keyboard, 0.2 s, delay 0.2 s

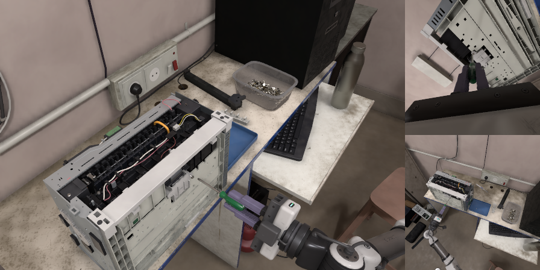R 56 575 397, -80 -2 61, -31 87 -38, 15. Camera 1521, -1 70 71, 100 1 0

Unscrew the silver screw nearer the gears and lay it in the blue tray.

> d2 s3 k18 j15 x15
